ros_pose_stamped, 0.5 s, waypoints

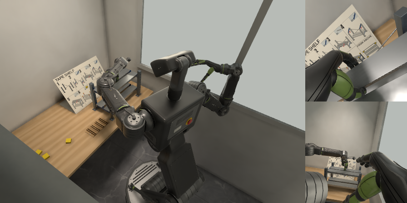R 120 -319 1246, 40 65 -64, 82 6 58, 96, tips 15 -12 123, 21 106 124, 4 106 125, -13 107 122, -28 104 102. L 643 -36 995, 0 0 -100, -95 -31 0, 52, tips 15 -13 124, 24 -80 125, 7 -80 126, -10 -43 56, -22 -42 51. Base. Camera -366 529 1863, 51 -52 -69, -65 -75 8
right_pose: {position: {x: 0.1204, y: -0.3195, z: 1.2457}, orientation: {x: -0.540, y: -0.729, z: -0.420, w: 0.034}}
right_gripper: {position: 0.0960}
right_thumb: {thumb_x: 0.0149, thumb_y: -0.0121, thumb_z: 0.1230}
right_index: {index_x: 0.0211, index_y: 0.1057, index_z: 0.1242}
right_middle: {middle_x: 0.0040, middle_y: 0.1063, middle_z: 0.1253}
right_ring: {ring_x: -0.0125, ring_y: 0.1067, ring_z: 0.1216}
right_little: {little_x: -0.0282, little_y: 0.1044, little_z: 0.1022}
left_pose: {position: {x: 0.6428, y: -0.0360, z: 0.9946}, orientation: {x: 0.808, y: -0.589, z: 0.002, w: 0.000}}
left_gripper: {position: 0.0520}
left_thumb: {thumb_x: 0.0151, thumb_y: -0.0129, thumb_z: 0.1245}
left_index: {index_x: 0.0242, index_y: -0.0798, index_z: 0.1254}
left_middle: {middle_x: 0.0070, middle_y: -0.0799, middle_z: 0.1257}
left_ring: {ring_x: -0.0098, ring_y: -0.0426, ring_z: 0.0556}
left_little: {little_x: -0.0221, little_y: -0.0419, little_z: 0.0508}
base: {forward: 0.0000, left: 0.0000, turn_left: 0.000}

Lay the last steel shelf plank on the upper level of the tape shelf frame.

right_pose: {position: {x: 0.1205, y: -0.3195, z: 1.2457}, orientation: {x: -0.539, y: -0.729, z: -0.421, w: 0.033}}
right_thumb: {thumb_x: 0.0149, thumb_y: -0.0120, thumb_z: 0.1231}
right_index: {index_x: 0.0211, index_y: 0.1056, index_z: 0.1242}
left_pose: {position: {x: 0.6437, y: -0.0356, z: 0.9944}, orientation: {x: 0.808, y: -0.589, z: 0.002, w: 0.000}}
left_gripper: {position: 0.0609}
left_thumb: {thumb_x: 0.0149, thumb_y: -0.0086, thumb_z: 0.1245}
left_index: {index_x: 0.0241, index_y: -0.0840, index_z: 0.1254}
left_middle: {middle_x: 0.0067, middle_y: -0.0842, middle_z: 0.1257}
left_ring: {ring_x: -0.0099, ring_y: -0.0420, ring_z: 0.0558}
left_little: {little_x: -0.0217, little_y: -0.0417, little_z: 0.0513}
base: {forward: 0.0001, left: 0.0000, turn_left: 0.000}
